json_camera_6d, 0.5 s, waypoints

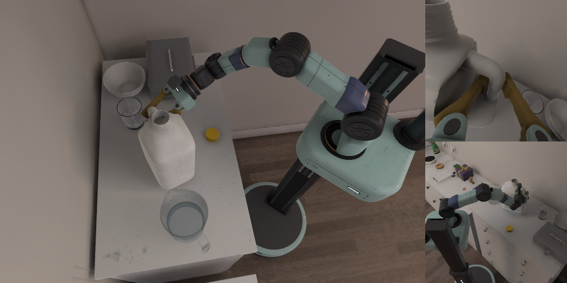R -167 -65 741, -80 59 8, -51 -75 43, 16. Camera 832, 4 -49 -87
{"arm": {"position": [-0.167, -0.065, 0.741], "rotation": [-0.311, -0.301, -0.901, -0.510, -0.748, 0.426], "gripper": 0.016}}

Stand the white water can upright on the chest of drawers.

{"arm": {"position": [-0.168, -0.055, 0.771], "rotation": [-0.358, -0.362, -0.860, -0.511, -0.695, 0.506], "gripper": 0.000}}
